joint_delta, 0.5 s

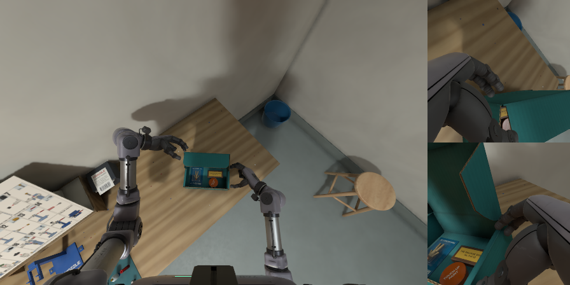R joints -26 -3 117 50 -53 -6, 332 -92 76, 3 75 -66, 100 3 8, 77, tips 15 1 125, 25 93 125, 5 93 125, -11 40 66, -27 38 60. L joints 8 13 112 63 -103 51, 416 141 219, -50 -78 -37, -75 18 63, 61, tips 15 -9 124, 24 -85 125, 5 -85 125, -11 -40 66, -27 -38 59. Torso joints 684. Base. Head 0 69. Camera 216 0 851, 36 0 -93, 0 -100 0

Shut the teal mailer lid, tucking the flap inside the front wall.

R499496497490491505484t499501499i499487500m500500500r500500500l500500500 L454448560435517498491t501495500i500506500m500505500r500500500l500501500 B500500500 E500500
